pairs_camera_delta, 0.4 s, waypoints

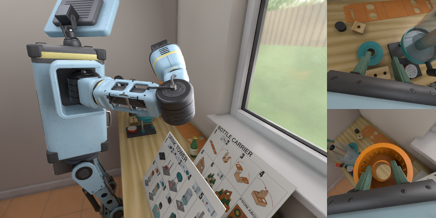R 39 -134 843, 22 46 86, 94 11 -31, 46. L -202 -65 1309, 64 74 20, -16 39 -91, 51. Base. Camera 641, -1 -92 -40

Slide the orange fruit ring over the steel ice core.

R: position x=-45 y=-30 z=+108 rotation rx=-0.1 ry=-7.7 rz=-3.4 grip=-10 | L: position x=+0 y=+0 z=+0 rotation rx=-0.1 ry=+0.0 rz=+0.0 | base forward=+0 left=+0 turn_left=+0.0
